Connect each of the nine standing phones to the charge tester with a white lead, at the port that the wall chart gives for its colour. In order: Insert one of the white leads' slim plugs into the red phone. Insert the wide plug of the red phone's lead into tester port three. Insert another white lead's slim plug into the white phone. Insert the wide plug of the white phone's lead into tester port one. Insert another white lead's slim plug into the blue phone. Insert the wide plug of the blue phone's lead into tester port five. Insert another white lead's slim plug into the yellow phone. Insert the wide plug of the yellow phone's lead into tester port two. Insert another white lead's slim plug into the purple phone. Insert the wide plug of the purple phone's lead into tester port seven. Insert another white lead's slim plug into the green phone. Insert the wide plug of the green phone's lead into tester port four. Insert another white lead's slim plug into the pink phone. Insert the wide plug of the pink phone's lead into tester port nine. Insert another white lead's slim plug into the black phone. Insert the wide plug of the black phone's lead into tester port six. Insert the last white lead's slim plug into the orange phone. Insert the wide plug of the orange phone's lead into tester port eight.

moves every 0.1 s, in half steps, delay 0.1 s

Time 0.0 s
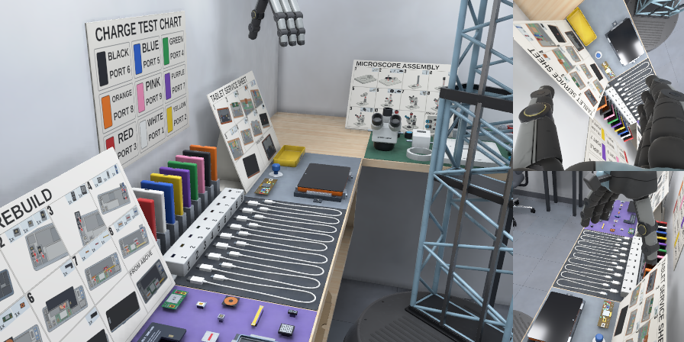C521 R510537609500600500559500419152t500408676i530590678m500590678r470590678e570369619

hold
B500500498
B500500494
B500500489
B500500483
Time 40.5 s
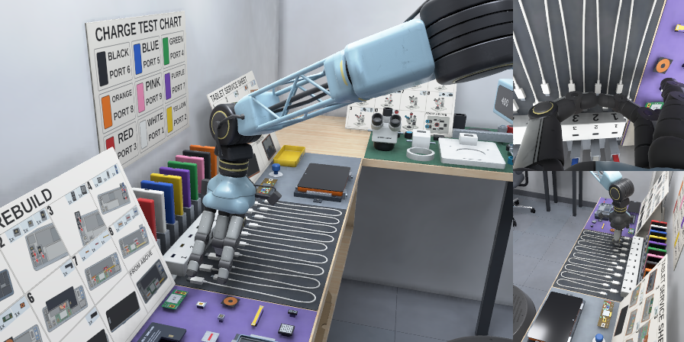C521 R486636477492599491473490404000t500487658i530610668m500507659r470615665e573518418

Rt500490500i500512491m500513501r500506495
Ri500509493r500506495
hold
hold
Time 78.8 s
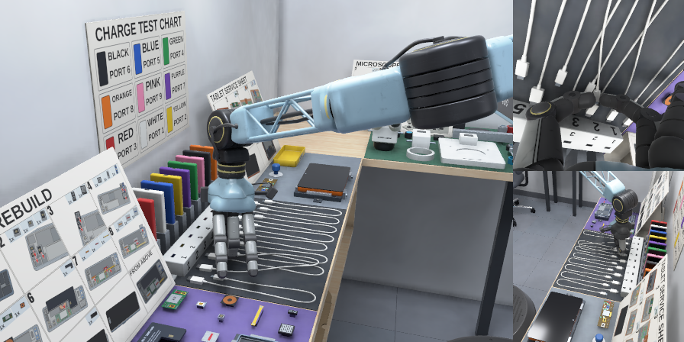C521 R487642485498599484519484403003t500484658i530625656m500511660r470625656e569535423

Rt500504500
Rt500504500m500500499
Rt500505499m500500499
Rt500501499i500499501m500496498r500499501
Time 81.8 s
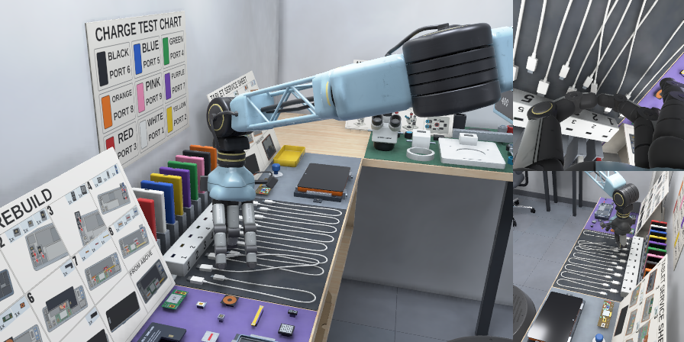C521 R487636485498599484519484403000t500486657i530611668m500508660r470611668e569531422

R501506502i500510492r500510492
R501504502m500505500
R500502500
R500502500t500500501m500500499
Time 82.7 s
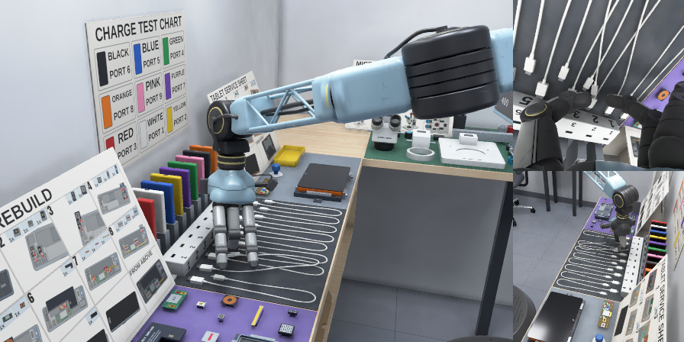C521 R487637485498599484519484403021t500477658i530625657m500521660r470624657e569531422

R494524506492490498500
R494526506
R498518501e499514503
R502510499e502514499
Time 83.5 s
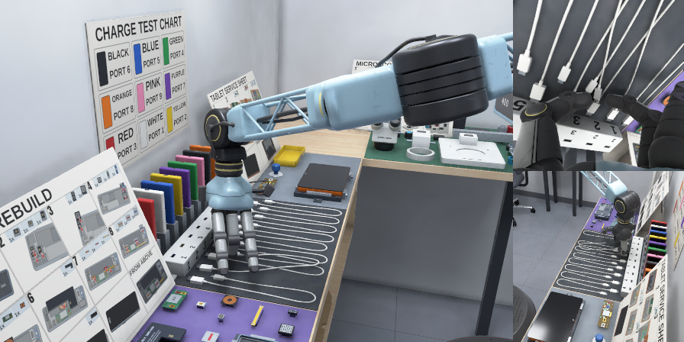C521 R486642486499598481523482404020t500478657i530625657m500521660r470624657e567535425

hold
R502510499t500503501m500497501
Rt500504501m500496501
Rm500495500
Rt500504501m500495500
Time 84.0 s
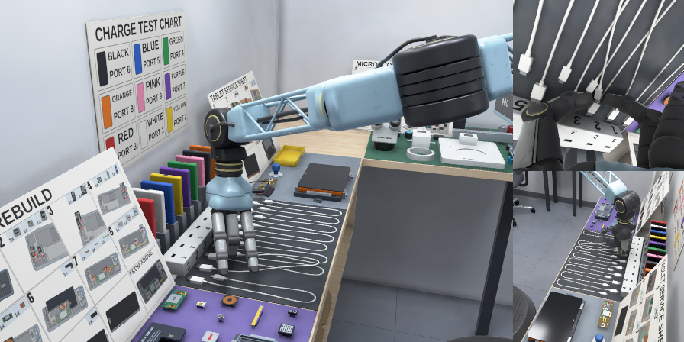C521 R486642486499598482523483404016t500479657i530625657m500519661r470624657e567535425

Rt500504501m500495500
Rt500504500m500495500
Rt500504500m500495500
Rt500504500m500495500
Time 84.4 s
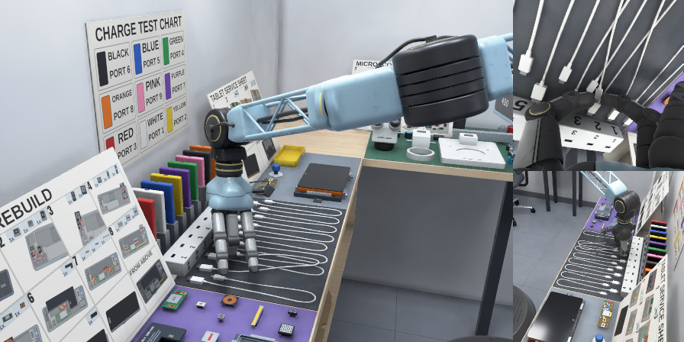C521 R486642486499598482523482404007t500483658i530625657m500513660r470624657e567535425

Rt500504500m500495500
Rt500504500m500500499
Rt500504500
Rt500504500m500502500
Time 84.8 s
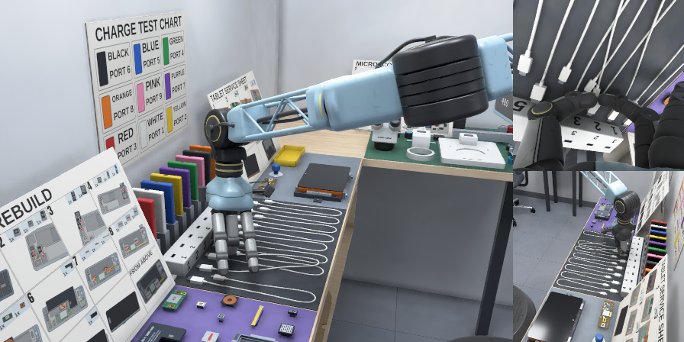C521 R486642486499598481523482404000t500486658i530625657m500509660r470624657e567535425

R501504497t500504500
R501500497t500500499i500499501m500498499r500500501
R501492497t500501499i500496503m500494498r500495504
R500482500t500503498i500492507m500491496r500493506
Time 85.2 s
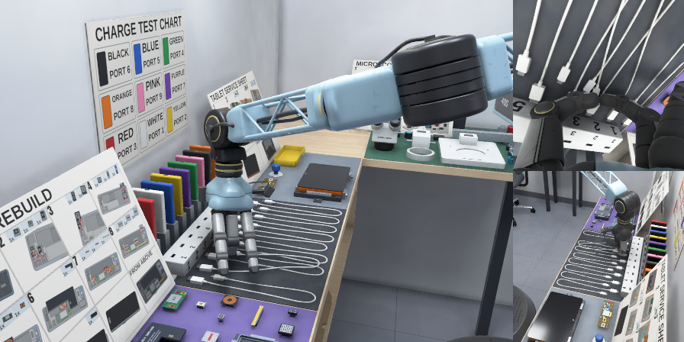C521 R486642486499598481523481404000t500489657i530625657m500510660r470625657e566535425

R500474500i500492507r500490509
R500472500t500501500i500492506m500498500r500492506
R500482500i500494505r500498501
Ri500498502m500498499
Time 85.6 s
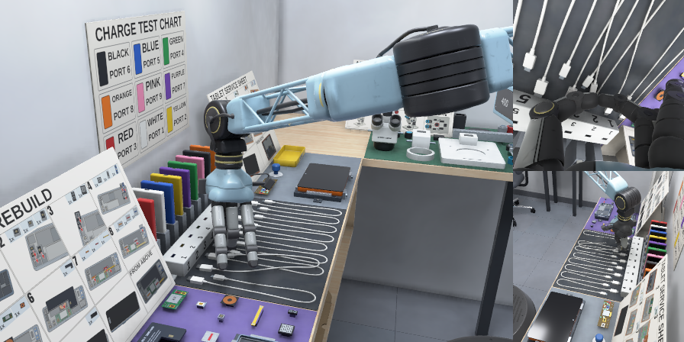C521 R486637486499598480523481404000t500488657i530615665m500508660r470612667e566531425

Ri500498501r500501499
Ri500501499r500499501
Ri500503498r500498501
Rm500498499r500499501
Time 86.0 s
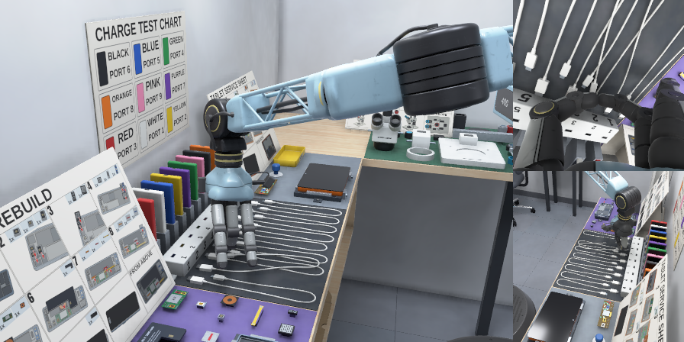C521 R486637486499598480523481405000t500488658i530610669m500508660r470612667e566531425

Rr500500499
Rr500499500
Ri500503498r500500499
Rt500498499i500504497m500502499r500504497
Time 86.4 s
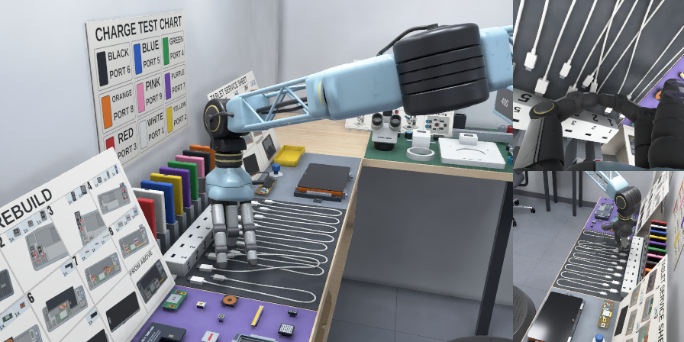C521 R486637486499598480523481405000t500488658i530615665m500508660r470610668e566531425

R500502500t500492501i500505496m500509500r500510493
Rt500488500i500506495m500513500r500513490
R500502500i500506495r500510493
R501502502i500505495r500506495
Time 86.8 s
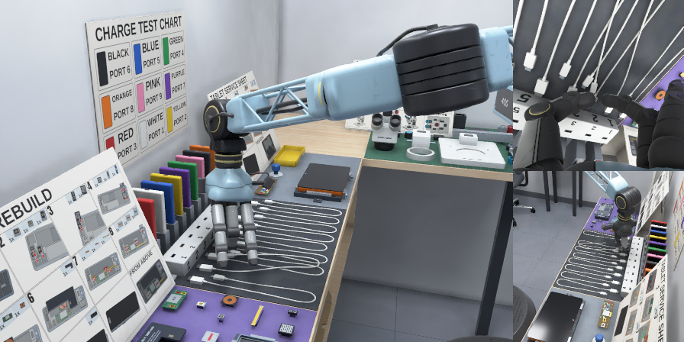C521 R486637486499598480523481405013t500481658i530620661m500517660r470621660e566531425

Rt500498500m500502500
Ri500503497
R500500500i500505496
hold
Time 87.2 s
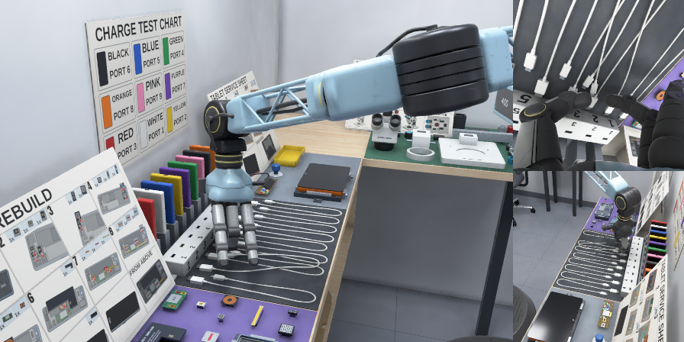C521 R486637486499598480523481405021t500477657i530621661m500521660r470624657e566531425

Ri500504497
Ri500501499
hold
hold
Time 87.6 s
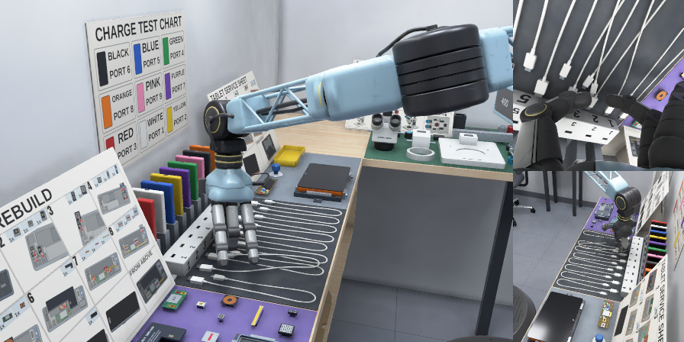C521 R486637486499598480523481405021t500477658i530625657m500521660r470625657e566531425

R501502502511502503500t500503500m500497500
R504504502521506504500t500503499i500500499m500496498r500499501
R504506500524508505500t500501500i500501499m500499500r500501500
R503506501524506505500m500499500e537532460
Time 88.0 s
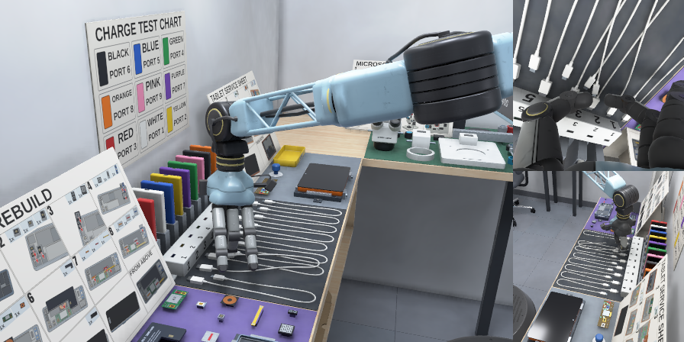C521 R486638486497599489520490403016t500479657i530622660m500518659r470624657e569533422

R501504502515504503500t500504498i500501499m500493497r500495504
Rt500500501i500504497m500500501r500499501
Rt500502500i500503497m500498500
Rt500500501m500503502
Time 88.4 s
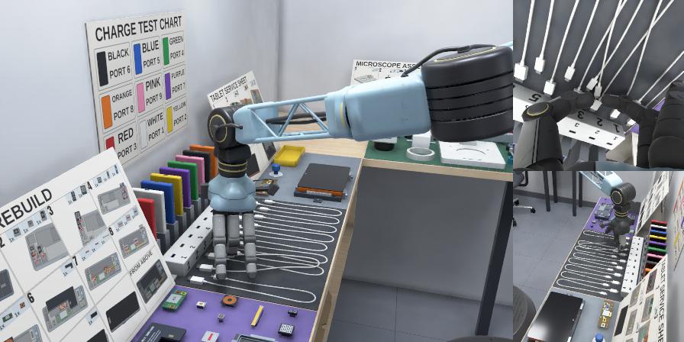C521 R486639487495600498518499402012t500480657i530622660m500516659r470620661e574537416

Ri500502498r500503497
hold
hold
R500508500r500503497
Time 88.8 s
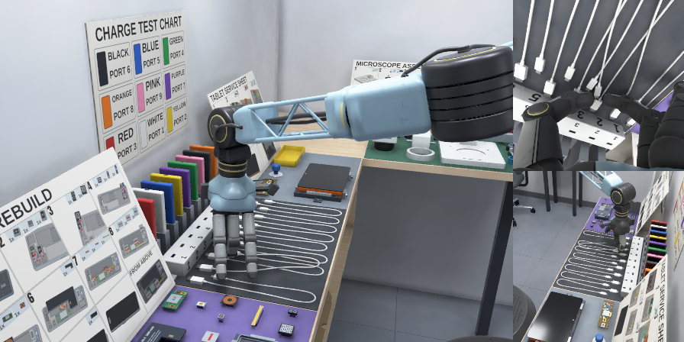C521 R486639487495600498518499402014t500480658i530624657m500518660r470622659e575537416

R502516499
R502520499
R502516499
R501512502
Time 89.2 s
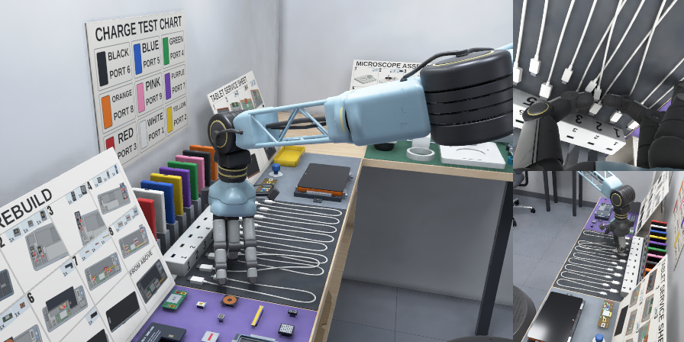C521 R487642486495600498518499402014t500480658i530624657m500518660r470622660e574539416

R501508502
R500506500
R500506500t500499501
hold
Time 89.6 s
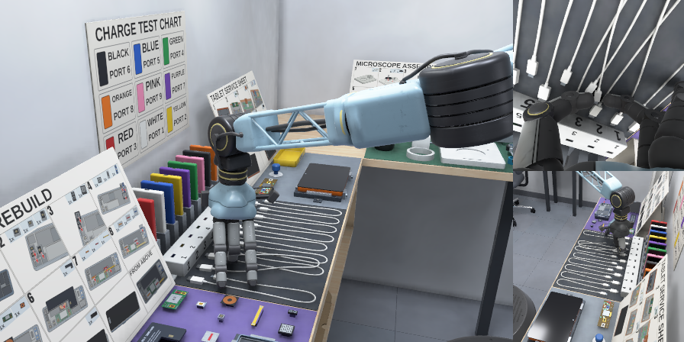C521 R487643486495600498518499402013t500481657i530624657m500518660r470622659e574539417

hold
Rt500498502
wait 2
Rt500501501m500497500r500503497
Rt500503501m500495500
hold
R502504499t500503501m500495500r500503497
Rt500503501m500495500
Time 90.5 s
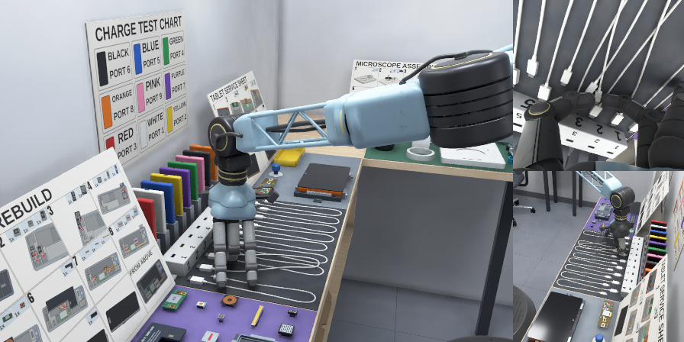C521 R486643487495600499518499402007t500483656i530624657m500514660r470621660e574540417

Rt500498501m500499499
Rt500499500i500497503m500497498r500502498
Rt500500499i500493506m500496497r500498502
Rt500503499m500493497r500495504
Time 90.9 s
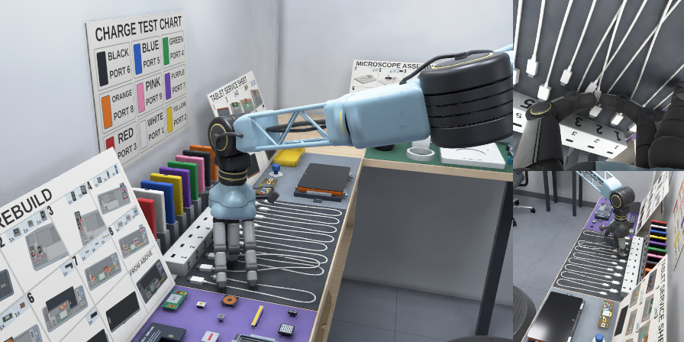C521 R487643486495600498518499402004t500484656i530624657m500511659r470621661e574540417

Ri500492506r500493505
Rt500503500i500492506r500492506
Rt500502500i500492506m500495497r500492506
Rt500502501i500492506m500495498r500492505
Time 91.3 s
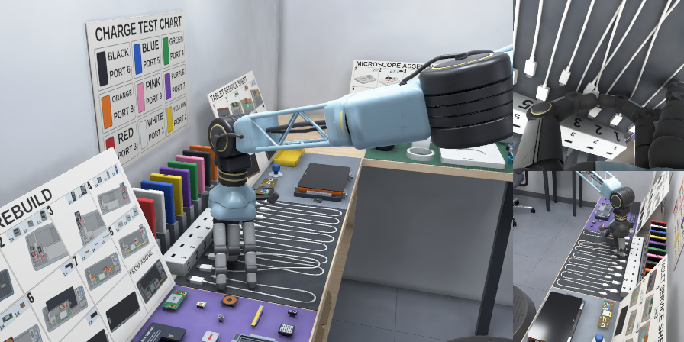C521 R487644486495600498518499402000t500487655i530617664m500508658r470614666e574540417

Ri500492505m500495498r500494504
Rt500502500i500492505r500496503
Rt500503500i500492505m500495498r500493504
R500502504i500492505r500495503
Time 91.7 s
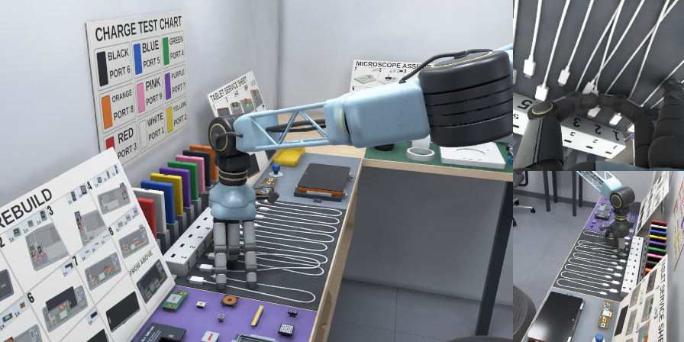C521 R487643486495600497518498402000t500488656i530613666m500507659r470611668e574539417

R500496504i500492505m500494497r500496502
R500490504i500492505r500494504
R499484503t500503499i500492505r500494504
R500478500i500492505m500494497r500494503
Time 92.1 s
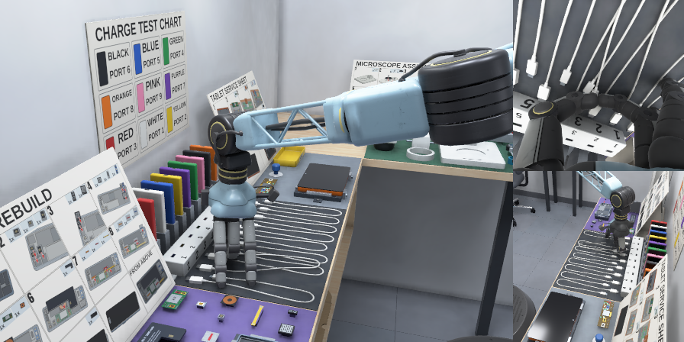C521 R487642486495600497518498402000t500488656i530608669m500507659r470606671e574538417

R500472500i500492504r500498501e507488492
R500474500i500494503e502494496
Ri500496502r500498501
Ri500496502r500498501
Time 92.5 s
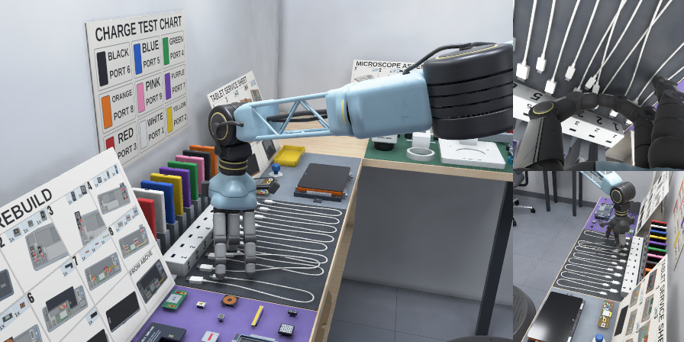C521 R487637487495600498518499402000t500488656i530599675m500507659r470602673e575536416

Rt500500501i500496502m500498500r500497501
Ri500503498m500499500r500501499
Ri500509495m500499499r500504497
Ri500511494r500507496
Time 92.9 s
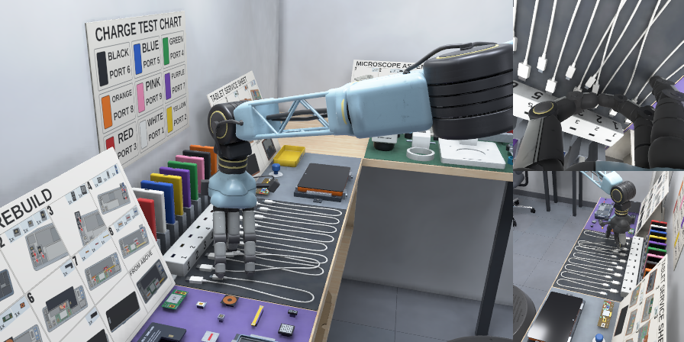C521 R487637486495600498518499402000t500488657i530597675m500508660r470600674e575536416

Ri500509495m500498498r500507496
Ri500506496r500506497
Rt500498500i500507496m500501499r500507496
R500498500t500493500i500512492m500508500r500512492
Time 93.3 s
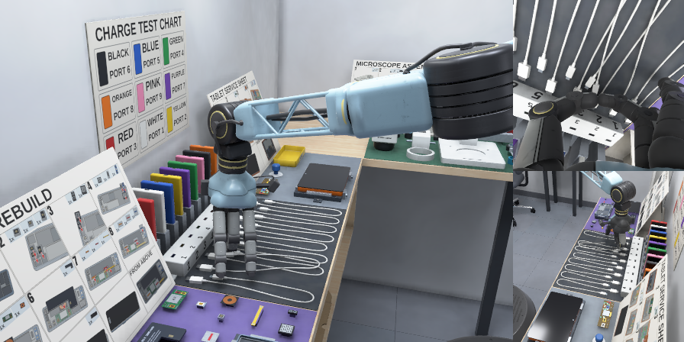C521 R487637486495600498518499402000t500488657i530608669m500508660r470608669e575536416

Rt500489500i500513490m500513500r500513490
Ri500512490r500511491
hold
Rr500505496
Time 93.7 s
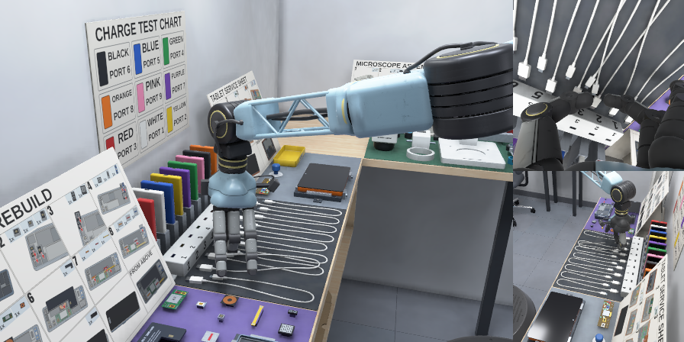C521 R487637486495600498518499402018t500478657i530622659m500520660r470620662e575536416

Rr500505496
Rr500504496
Rt500500501
R501498502r500502498
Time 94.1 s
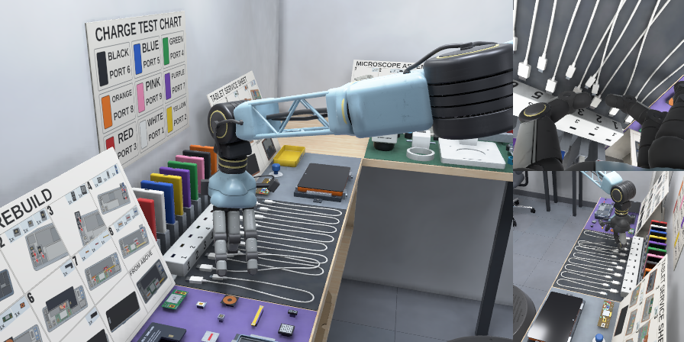C521 R487637486495600498518499402021t500476657i530624657m500521660r470623659e575536416

R501496502r500504496
R500496500
hold
hold
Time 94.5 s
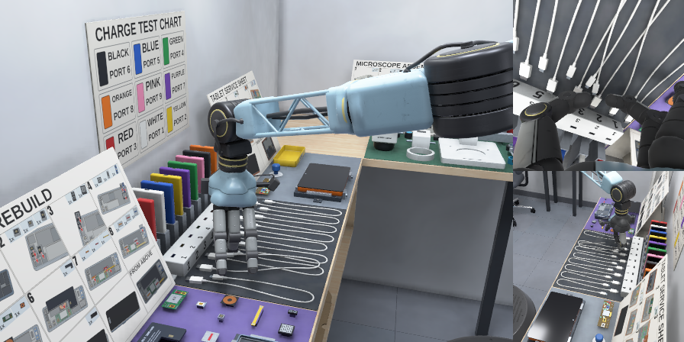C521 R487636486495600498518499402021t500477658i530624657m500521660r470622659e575536416

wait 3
R499504503500512500500t500503500m500497500r500503497
R496510505500524500500t500502499m500498499
R494512506500528500500t500506497i500497503m500490496r500500499
R496512505500526500500t500502500i500501500m500498500r500503497
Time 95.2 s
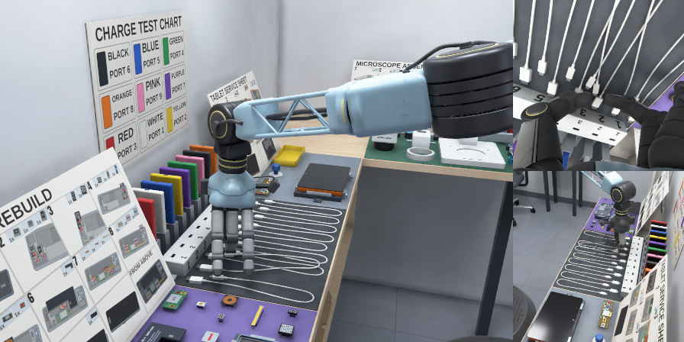C521 R486637487495600499509499400018t500478658i530624657m500519660r470621660e574536416

R497512502500516500500t500502499i500499501m500497499r500503497
R498512501t500506497i500494505m500491496r500502499
R501512502t500500501i500500499m500501502r500505495
R501508502t500502500i500499501m500497500r500504497
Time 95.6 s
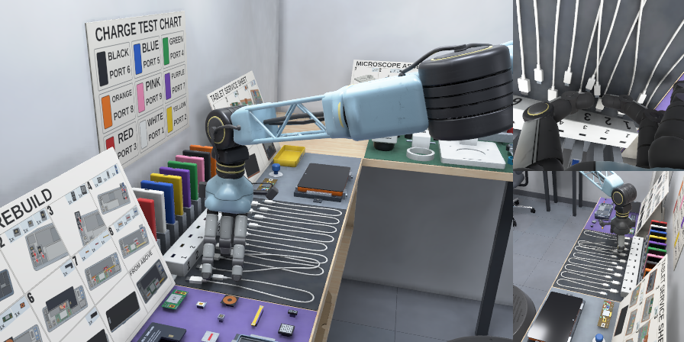C521 R485640487495600499497499400009t500481656i530622659m500514657r470619662e574537417

R500504500t500498502i500504496m500506503r500504496
Ri500503498m500504502
hold
Rr500501499
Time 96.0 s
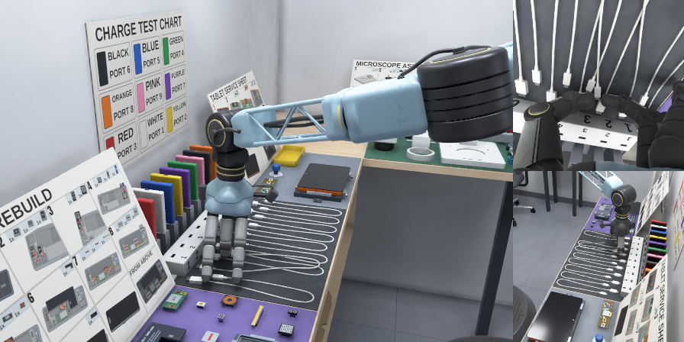C521 R486641487495600499497499400010t500482657i530624657m500515659r470624658e574538417

hold
hold
R502504499
R502508499
R501510502
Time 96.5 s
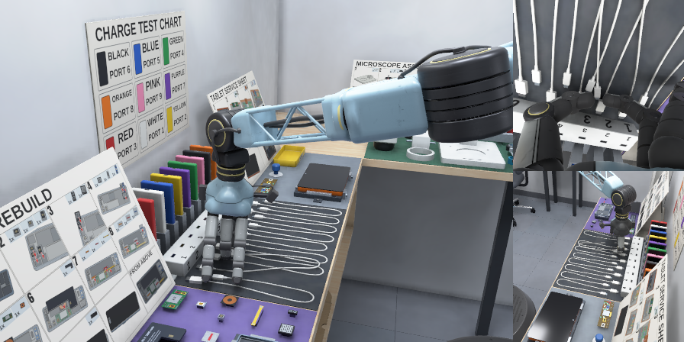C521 R486641487495600499497499400012t500482657i530625657m500517660r470624657e574538417

R501508502
R500506500
R500504500
R500504500e503510498
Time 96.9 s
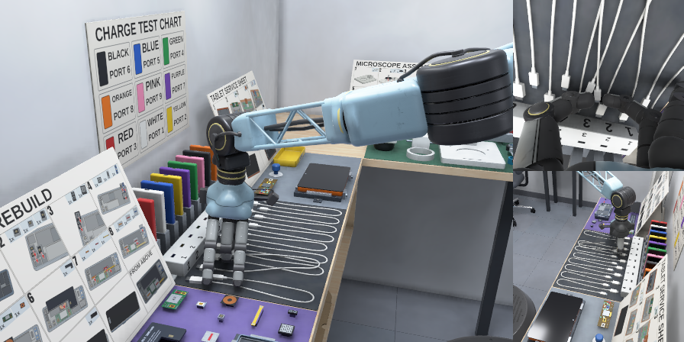C521 R486643487495600499497499400012t500482657i530625657m500517660r470624657e574539417

R500504500t500499501
hold
hold
Rt500500502m500498500
Rt500504501m500495500
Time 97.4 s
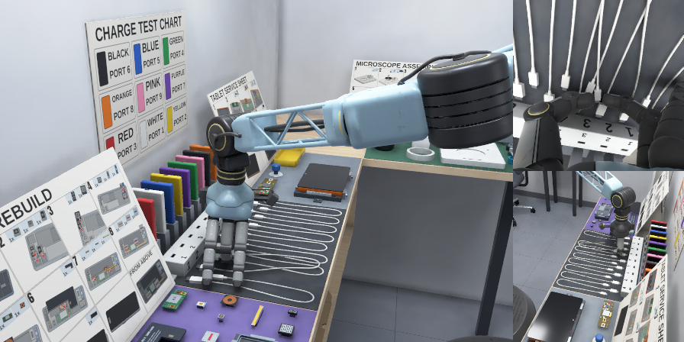C521 R486643488495600499497499400011t500482657i530625657m500517660r470624657e574540417

R500504500
Rm500495500
Rt500503501m500495500
Rt500499500i500499501m500497498r500500501
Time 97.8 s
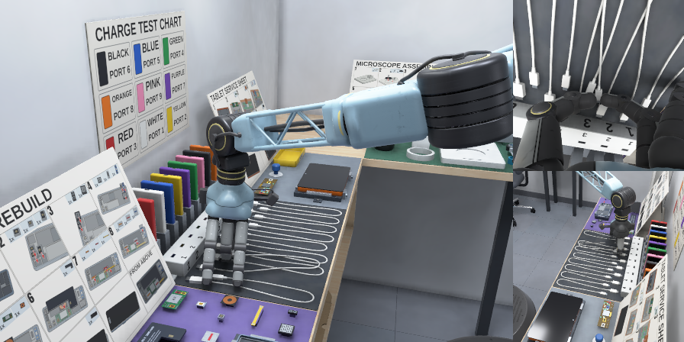C521 R486643488495600500497499400005t500485657i530625657m500513661r470624657e574540417

Rt500502499i500496503m500493496r500496504
Rt500504498i500492507m500490494r500493506
Ri500492506r500493506
Ri500492506r500492506
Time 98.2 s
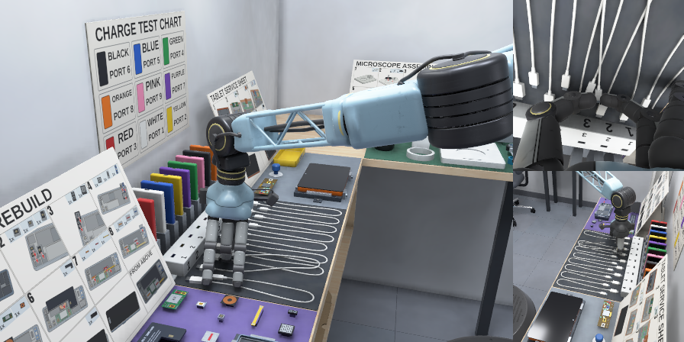C521 R486643488495600499497499400005t500485657i530621660m500513661r470621660e574540417

Ri500492506r500492506
Ri500492506r500492506
Rr500492505
Ri500492506r500492505
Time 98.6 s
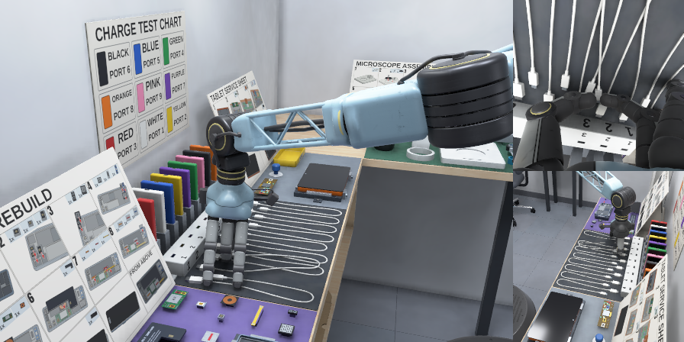C521 R486643487495600499497499400005t500484657i530617664m500512661r470612667e574540417

Rr500492505
R501502502i500492506r500492505
R501496502
R502490499t500504498i500492505m500494497
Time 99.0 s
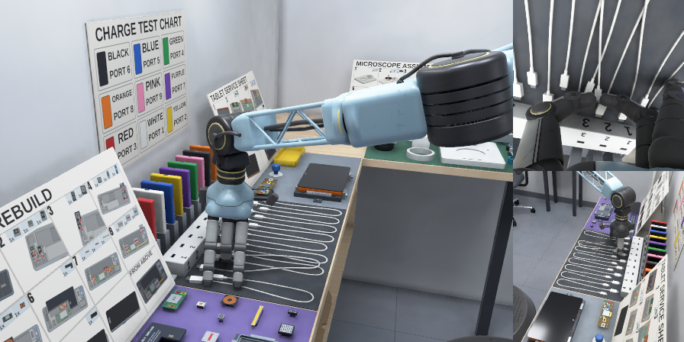C521 R486643487495600498497498400000t500486657i530615665m500508659r470607670e574539418

R504488495t500503499i500494504r500495503
R505490484r500497502
R501494474t500503499i500495503r500498501
R500498468m500495498r500499500
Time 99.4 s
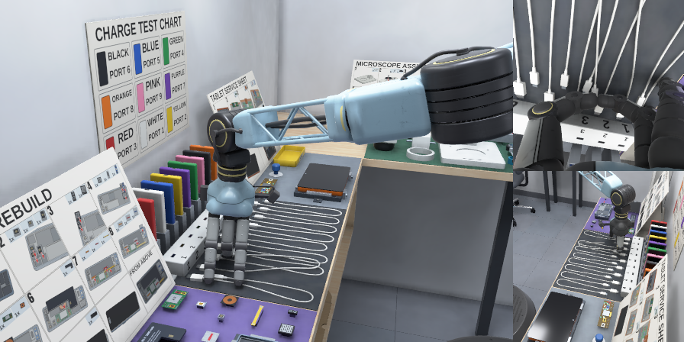C521 R486641486495600499497499400000t500487656i530608670m500507658r470601674e575538416

R500500468t500503499
R500502475i500497501r500499500
R499504482t500501500i500497502m500499500r500497501
Ri500501499r500501499
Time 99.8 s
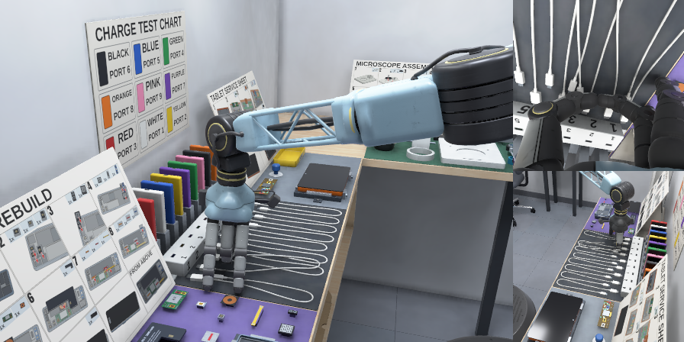C521 R486641479495600499497499400000t500487657i530603673m500506658r470599674e578537413

Ri500503498m500499500r500506497
Rt500501500i500507496m500499500r500509495
R500490500t500499500i500507495m500502500r500509495
R500474500t500493501i500512491m500509501r500514491
